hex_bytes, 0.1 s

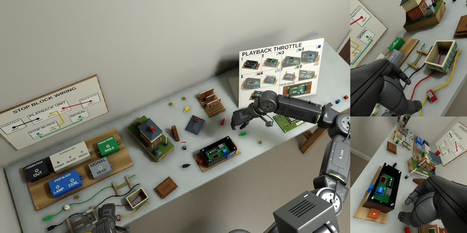R 297 1256 645, 2 100 0, -99 2 -15, 8, tips 13 25 104, 13 54 105, 5 36 63, -8 34 56, -17 33 50. L -223 1322 282, -1 100 0, 17 0 -99, 23, tips 13 -15 105, 13 -64 106, 6 -37 63, -9 -34 55, -18 -32 50. Base. Camera 2256, 2 87 49, 100 -2 0

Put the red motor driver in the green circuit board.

800800800800800800E6D8008008008008008008008008008008008008008008008167F784A7F1804800B97800800800800800800800800800800800800800800800800800800
